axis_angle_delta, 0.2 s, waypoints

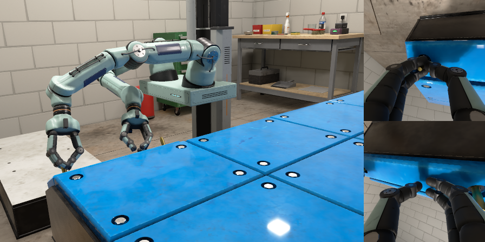R 575 415 37, 36 75 -56, -93 29 -22, 7, tips 0 -16 177, 15 12 175, -15 14 178. L 857 421 43, 20 49 -84, -98 7 -19, 0, tips 0 9 174, 15 -1 173, -15 -1 174. Camera 1140 1492 483, -57 -78 -28, -80 60 -3

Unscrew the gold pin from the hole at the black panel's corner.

right position: -0.5 0.8 -1.4; rotation: 0.46 0.81 0.37 0.9; gripper: 3.1; thumb: 0.0 0.0 0.0; index: 0.0 4.8 0.8; middle: 0.0 0.0 0.0
left position: 0.7 0.0 0.1; rotation: -0.22 -0.53 0.82 22.4; thumb: 0.0 -2.5 -1.5; index: 0.0 1.2 -0.7; middle: 0.0 1.2 -0.6
